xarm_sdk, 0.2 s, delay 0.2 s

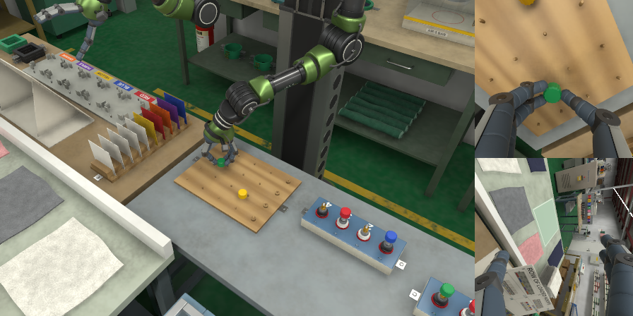R 649 -364 401, 87 -22 -44, 43 -11 90, 126, tips 0 -75 146, 12 74 147, -12 74 147. L 480 33 41, 0 0 -100, 74 -67 0, 17, tips 0 17 145, 12 -17 147, -12 -17 147. Base. Camera 1138 626 897, -56 -45 -69, -61 79 -1
right.set_servo_cartesian([648.6, -364.1, 401.5, 116.0, -0.1, 76.0])
right.set_gripper_position(850)
right.move_thumb(0.0, -74.9, 145.6)
right.move_index(11.5, 73.7, 146.7)
right.move_middle(-11.5, 73.7, 146.7)
left.set_servo_cartesian([479.9, 33.4, 41.2, 179.9, 0.1, 48.1])
left.set_gripper_position(116)
left.move_thumb(0.0, 17.4, 145.2)
left.move_index(11.5, -17.2, 146.6)
left.move_middle(-11.5, -16.6, 146.9)
base.move(0.0, 0.0, 0.0)

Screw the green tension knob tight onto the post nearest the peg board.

right.set_servo_cartesian([648.3, -363.5, 401.7, 116.0, 0.0, 76.0])
right.move_index(11.5, 73.6, 146.8)
right.move_middle(-11.5, 73.6, 146.8)
left.set_servo_cartesian([474.4, 142.4, 66.5, 180.0, -0.4, 55.8])
left.set_gripper_position(17)
left.move_thumb(0.0, 10.9, 143.2)
left.move_index(11.5, -12.0, 144.8)
left.move_middle(-11.5, -10.4, 144.9)
base.move(0.0, -0.1, 0.0)
